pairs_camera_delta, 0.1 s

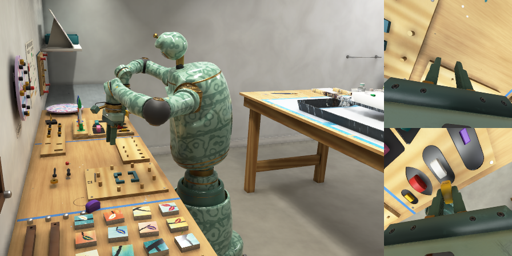R -368 -87 1929, -3 96 29, 1 -29 96, 18. L -328 50 1438, -13 97 23, -55 -26 79, 31. Base. Camera 557, 3 -96 -28

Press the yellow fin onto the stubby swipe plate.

R: position x=+22 y=+24 z=-60 rotation rx=-0.1 ry=-10.8 rz=-3.5 grip=-18 | L: position x=+4 y=+19 z=-62 rotation rx=+0.4 ry=-2.8 rz=-2.4 | base forward=+0 left=+0 turn_left=+0.0
